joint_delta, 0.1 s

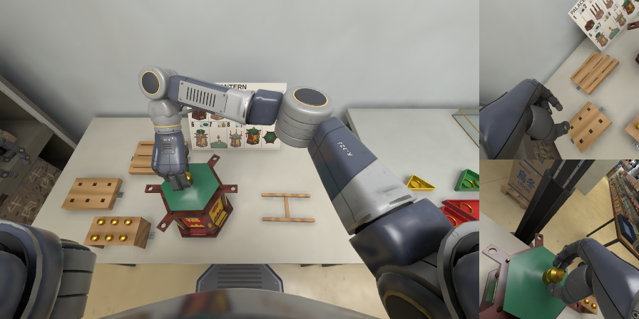R joints -21 84 -83 48 116 -105 -109, 342 151 289, -1 0 -100, -100 -4 1, 30, tips 15 24 124, 24 69 125, 6 70 125, -10 41 66, -22 39 60. L joints 98 63 -49 83 80 -96 -42, 344 563 333, 0 1 -100, -96 26 0, 11, tips 15 -28 125, 15 -66 126, 6 -43 74, -10 -40 66, -21 -39 60. Torso joints 681. Base. Head 0 57. Camera 102 5 749, 54 0 -84, 0 -100 0

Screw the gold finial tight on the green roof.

R498501499498498498499501t500500500i500500500m500500500r500500499l500500500 L500500500500500500500499t500500500i500500500m500500500r500500500l500500500 B500500500 E501499
